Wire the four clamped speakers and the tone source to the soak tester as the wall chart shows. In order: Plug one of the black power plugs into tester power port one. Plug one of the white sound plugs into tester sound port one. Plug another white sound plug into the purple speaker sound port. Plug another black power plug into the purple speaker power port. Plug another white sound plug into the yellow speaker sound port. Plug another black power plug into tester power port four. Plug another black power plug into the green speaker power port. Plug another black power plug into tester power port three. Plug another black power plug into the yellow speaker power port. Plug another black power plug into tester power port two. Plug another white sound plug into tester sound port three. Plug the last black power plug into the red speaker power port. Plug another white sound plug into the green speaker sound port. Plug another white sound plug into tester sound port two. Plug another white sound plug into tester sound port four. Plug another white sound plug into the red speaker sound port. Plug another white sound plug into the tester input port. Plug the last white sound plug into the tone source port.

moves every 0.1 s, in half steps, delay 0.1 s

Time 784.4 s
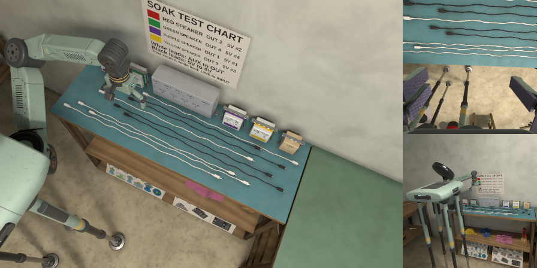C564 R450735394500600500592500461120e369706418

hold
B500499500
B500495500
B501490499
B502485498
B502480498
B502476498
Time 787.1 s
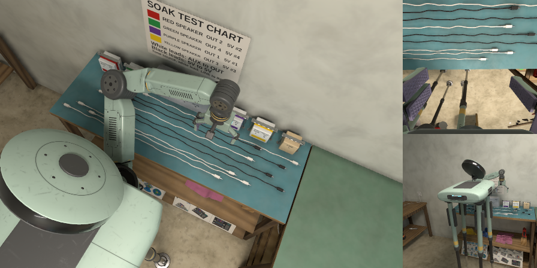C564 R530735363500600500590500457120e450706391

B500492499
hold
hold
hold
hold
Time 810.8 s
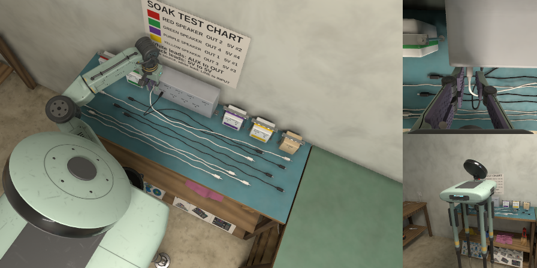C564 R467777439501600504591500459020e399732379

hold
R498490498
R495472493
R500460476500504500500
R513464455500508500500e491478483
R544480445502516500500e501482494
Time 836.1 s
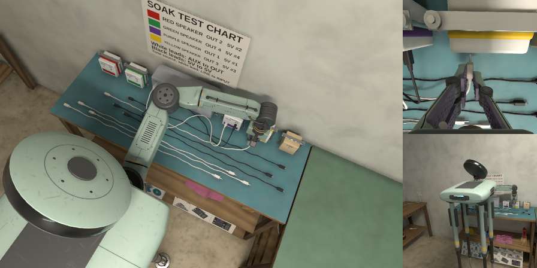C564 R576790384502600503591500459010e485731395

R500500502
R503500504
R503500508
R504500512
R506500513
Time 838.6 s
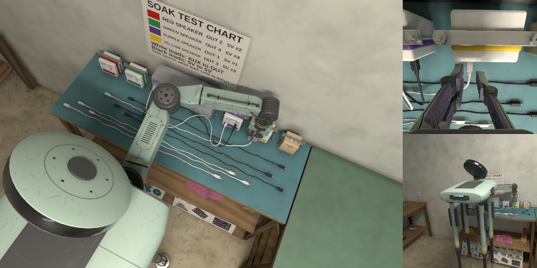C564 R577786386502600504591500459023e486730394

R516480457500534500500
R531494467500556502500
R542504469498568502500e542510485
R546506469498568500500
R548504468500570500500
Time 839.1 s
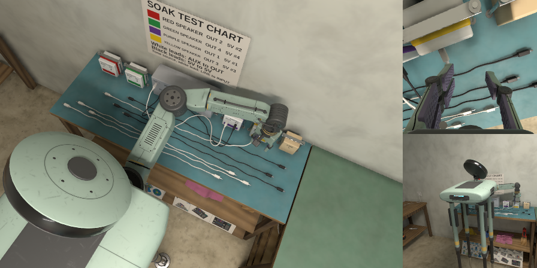C564 R584782376503600502566500425052e492730392

R548506468502570500500
R548508470500568500500e545510477
R546508471500568498500
R548508468500568498500
R548510468500570500500
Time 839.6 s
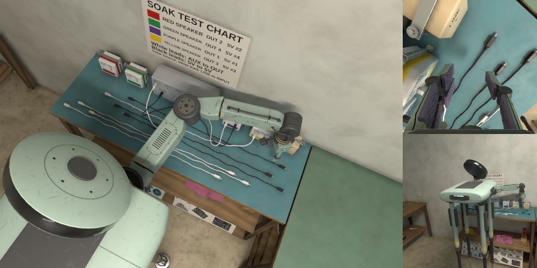C564 R596784368504600500509500400052e505733386

R544514471500568500500
R538516474502564498500e535512476
R530522481502546498500e526508482
R519522489500522500500
R509516495500508500500
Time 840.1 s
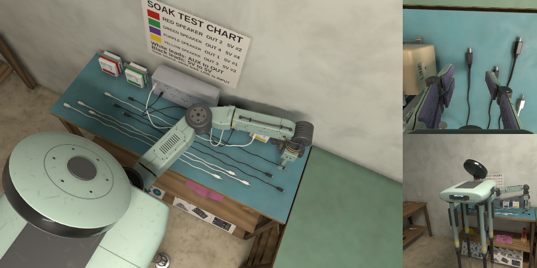C564 R606788361503600499459500409052e515737379

hold
R500500500
hold
R500504500500500500468
R500516500
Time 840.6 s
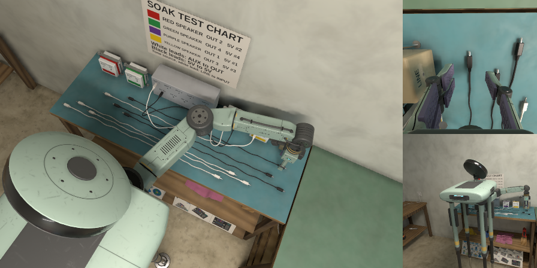C564 R607790361503600499457500410052e516739378

R500528500500498500500
R500538502
R500540502
R502536500
R502530500
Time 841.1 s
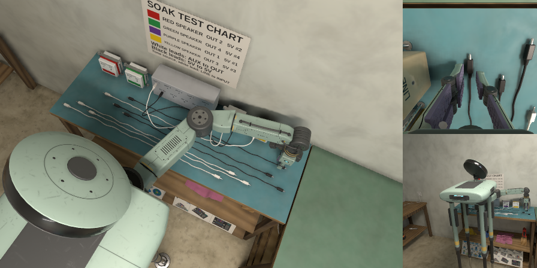C564 R607798361503600498458500409020e516743379

R500516500
R498506500
hold
R500500500500500500480
hold
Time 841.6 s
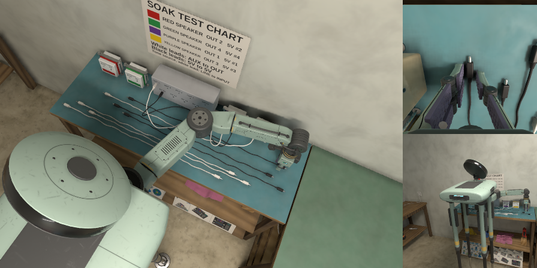C564 R607801361503600499458500409020e516745379

hold
hold
hold
hold
hold
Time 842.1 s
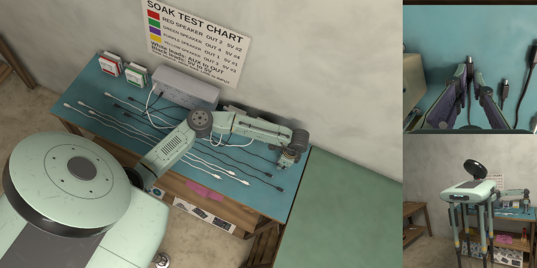C564 R607801361503600499458500409010e516745379

hold
hold
hold
R496482503e496484501
R489460506500498500500
R474438512500488498500
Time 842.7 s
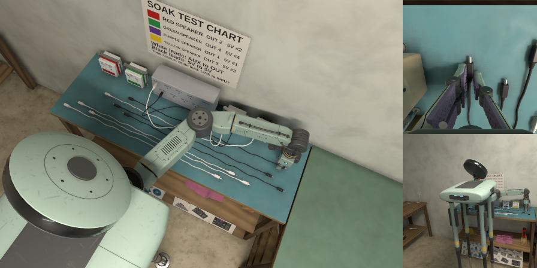C564 R607800361503600498458500409010e516744379

R458428519500478500500
R443414527500466500500e448452528
R432408531498458502500e439444527
R423414536498458502500e432448529
R415430539498458502500e422458530
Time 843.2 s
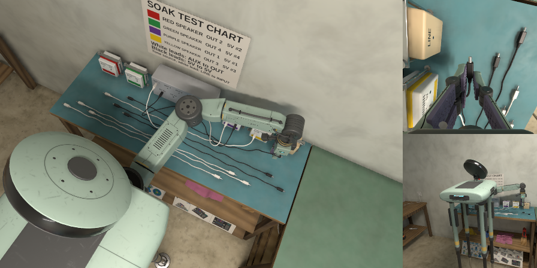C564 R595780367505600500479501402010e505733386

R404458545498456500500e406472537
R392484549498454500500e393486539
R385500552498454502500e386492534
R385502554498456502500e385494526
R385500554500456502500e385496518
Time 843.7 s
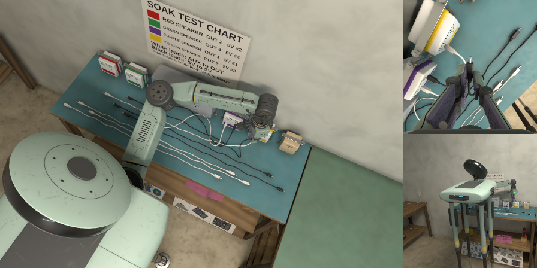C564 R569770379505600501520500402010e479726395

R385500552498456502500e384496510
R383502552498456502500e383498502
R387504552498458502500e388498493
R390514551500456502500e393506488
R391528553500452502500e392510482
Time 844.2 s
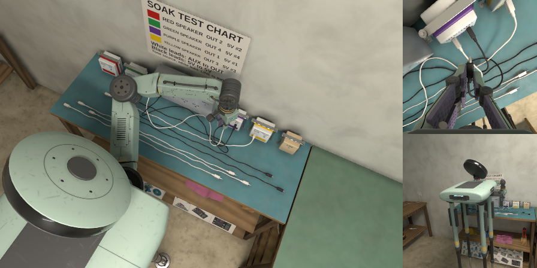C564 R539771393504600502556500417010e448725398

R402548549500454500500e406520482
R410566548498454500500e412528481
R423568540498458500500
R435558536500462502500
R456542533502472502500
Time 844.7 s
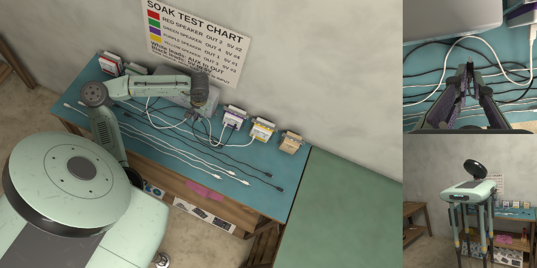C564 R514784407503600503585499447010e423731394

R481526531500484500500
R498514529
R506506525
R506502515
hold
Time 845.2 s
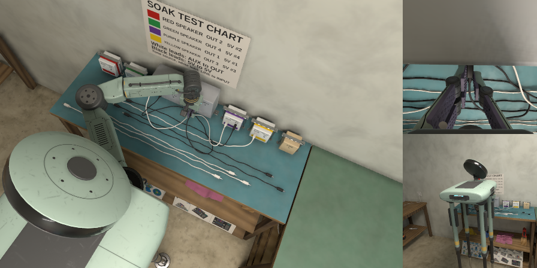C564 R509791415502600503591499459010e420735393

R500500500502500500500
hold
R500498500
R502496502
R503496506
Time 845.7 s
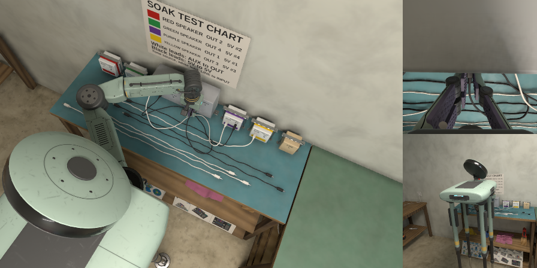C564 R509791415502600504591500459010e420735393

R503498508e506494501
R506498511e508490501
R506498511e509496503
R506500511
R506498511
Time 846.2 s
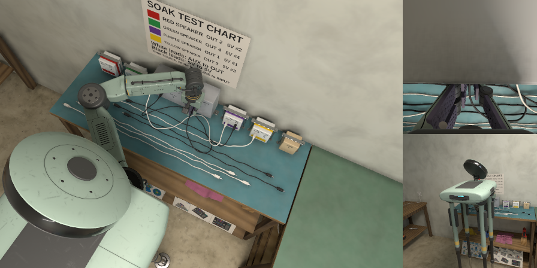C564 R510790417502600503591500459010e422734394

R506498513
R509498517
R509500519
hold
hold
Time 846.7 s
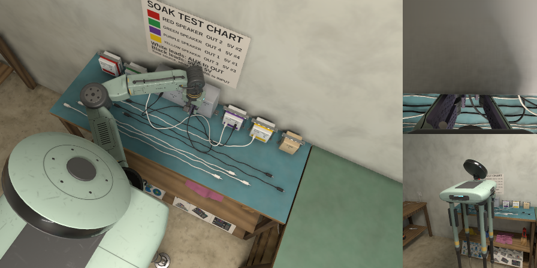C564 R511790419501600502591500459010e423734395

R503500504
R500500498
hold
R500498498
hold
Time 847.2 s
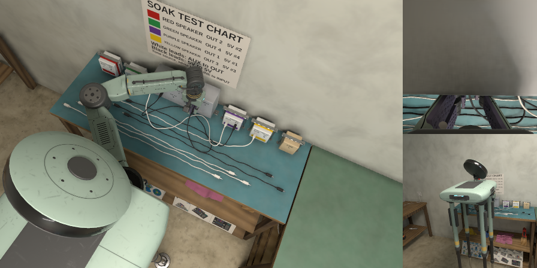C564 R511790419502600504591500459010e423735394

hold
R500498498500500500510
hold
hold
hold
R497490496
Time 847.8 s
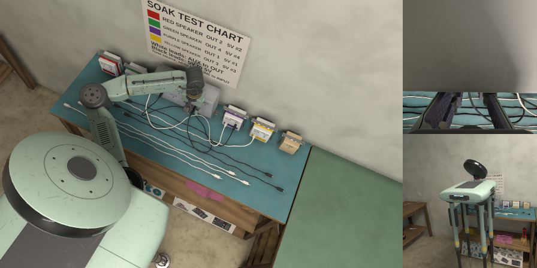C564 R511790419502600504591500459020e423734394

R495472491
R483456482500496500532
R466452477500486500500e468470477
R441454487500468500500e452466465
R419456510498444500500e443470458
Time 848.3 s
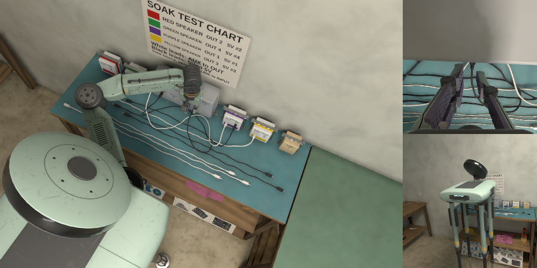C564 R507782416502600504593500463024e419730391

R403458529498430500500e440470452
R398462536498426500500e442474450
R391472539500426500500e443478448
R385486540498428500500e445486448
R377494543498430500500e449488447
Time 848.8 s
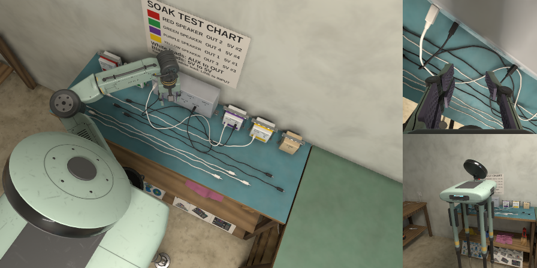C564 R483772422500600504598499522052e403723379

R375498545500432500500e454494450
R381504542500434502500e463498459
R383516540500430502500e468502464
R404542533500436502500e474510474
R439576522500450500500e480526489
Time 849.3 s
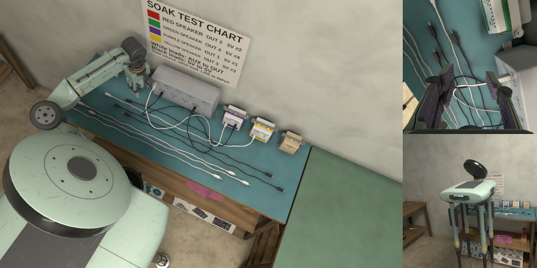C564 R451773434498600502565500576052e391722367

R468588513500466502500e486532498
R485572506500480502500
R494542501
hold
hold
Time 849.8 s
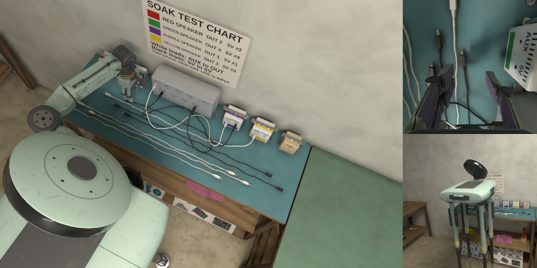C564 R442790438497600501541500591052e388729366

hold
R502500500
R500502500500498500468
R495512495500492500500
R490524489500486500500
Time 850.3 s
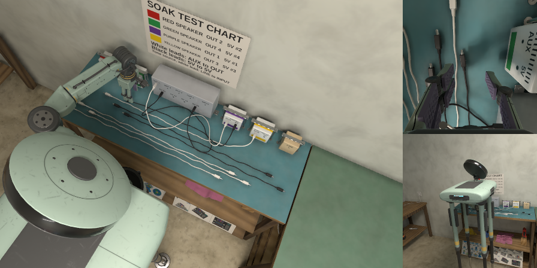C564 R442791437497600501540500591051e387729366

R490534487500486500500
R493536491500490500500
R495534495500494500500e493510495
R498528498e498508500
R498518500e498506500
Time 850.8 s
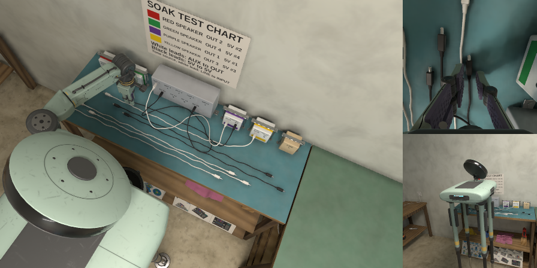C564 R440799435497600501532500595020e385732364

R500506500e500500500
Re500500500
R500500500500500500480
hold
hold
